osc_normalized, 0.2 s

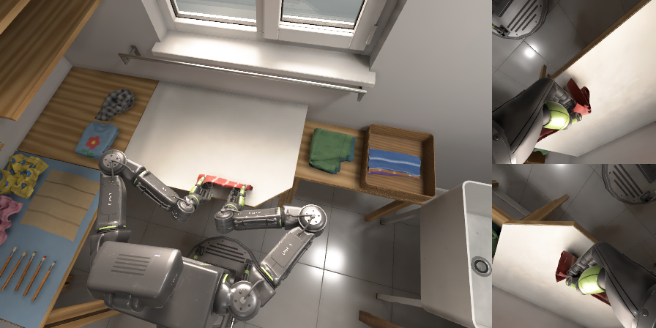R 416 -103 893, 98 1 -22, -22 1 -98, 0, tips 14 37 125, 19 50 126, 4 51 126, -12 47 121, -27 49 109. L 414 81 895, 98 0 -22, 22 0 98, 0, tips 14 -38 125, 18 -53 126, 4 -52 126, -13 -47 122, -28 -49 110. Base. Camera 144 -255 1887, 36 16 -92, 25 -97 -7

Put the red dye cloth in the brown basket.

[0.057, 0.009, 0.090, -0.007, 0.050, 0.001, 1.00, 0.000, 0.000, 0.000, 0.000, 0.000, 0.000, 0.000, 0.000, 0.000, 0.000, 0.000, 0.000, 0.000, 0.000, 0.000, 0.055, 0.004, 0.091, -0.011, 0.049, 0.000, 1.00, 0.000, 0.000, 0.000, 0.000, 0.000, 0.000, 0.000, 0.000, 0.000, 0.000, 0.000, 0.000, 0.000, 0.000, 0.000, 0.000, 0.000, 0.000]
